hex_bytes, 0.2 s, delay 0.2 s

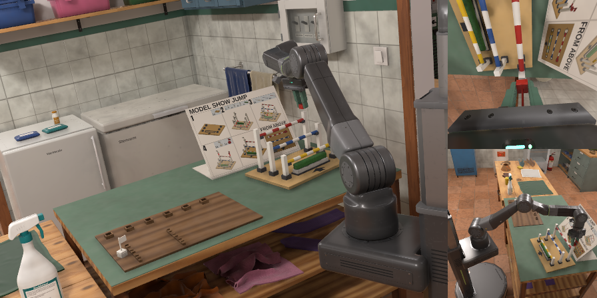R 228 549 2151, 14 98 10, -60 0 80, 22. Base. Camera 763, -5 30 95, 99 16 0

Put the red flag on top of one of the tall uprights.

8137FA845800800800FEE800800800
